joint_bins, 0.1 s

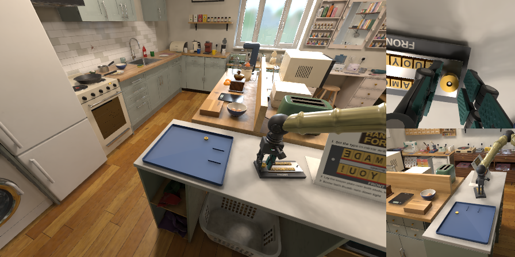R joints 136 54 29 118 -77 -61 -124, 633 -353 936, 0 -1 -100, 15 99 -1, 33. Torso joints 642. Base. Camera 138 -2 1506, 81 0 -59, -1 -100 0

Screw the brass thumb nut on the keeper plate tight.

126 130 131 128 126 126 111 47 128 128 128 128
